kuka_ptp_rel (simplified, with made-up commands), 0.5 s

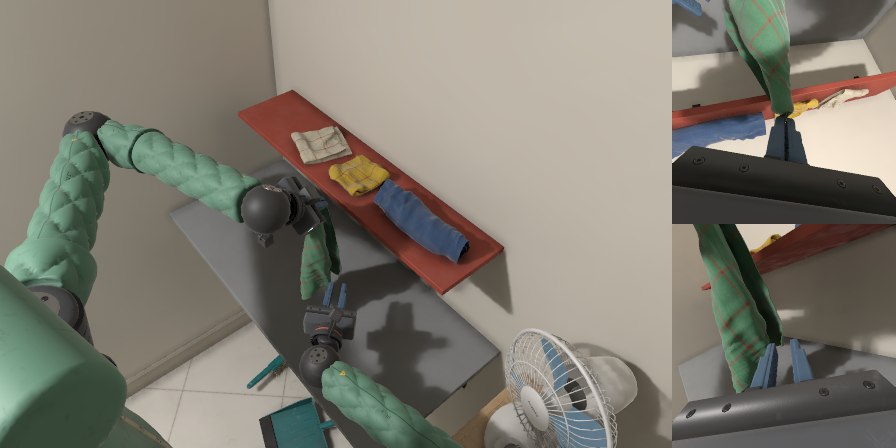R joints 66 18 -103 116 -31 -57 -84, 627 266 181, 70 71 -5, 71 -70 0, 19. L joints 80 70 -76 143 37 -97 57, 637 346 392, 75 31 -58, -5 91 42, 2. Torso joints 748. Base. Camera 208 -330 1164, 39 57 -72, 82 -57 0

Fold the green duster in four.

R: PTP_REL {A1 0.00, A2 -0.20, A3 0.07, A4 -0.26, A5 0.07, A6 0.07, A7 0.00}
L: GRIP(3.0)
